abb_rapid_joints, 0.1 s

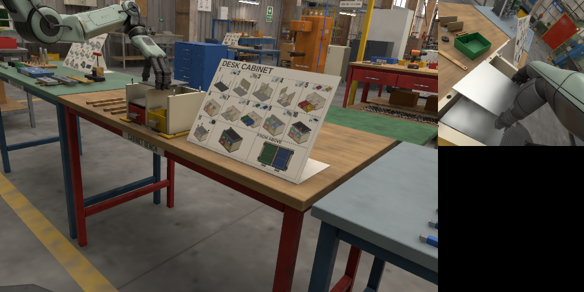R joints -18 25 79 -39 -107 89, 639 50 1020, 1 0 -100, 14 -99 1, 102, tips 21 -6 149, 27 115 150, 5 114 150, -16 114 146. Torso joints 836. Base. Camera 23 -1021 1233, 62 70 -34, 76 -64 6
MoveAbsJ [-18.0,25.4,79.2,-38.8,-107.4,89.0], vmax, fine, tool0;
g_MoveTo 101.7;
Set_thumb [20.6,-6.3,149.4];
Set_index [27.2,114.8,150.4];
Set_middle [4.9,114.3,149.8];
Set_ring [-16.1,114.3,145.6];
Set_torso [836.2];
Set_base [0.0,0.0,0.0];

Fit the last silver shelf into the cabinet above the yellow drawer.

MoveAbsJ [-18.1,25.7,80.2,-39.0,-108.4,88.2], vmax, fine, tool0;
g_MoveTo 87.1;
Set_thumb [18.6,20.7,152.4];
Set_index [27.2,101.8,151.7];
Set_middle [5.2,104.4,149.7];
Set_ring [-15.9,110.0,146.1];
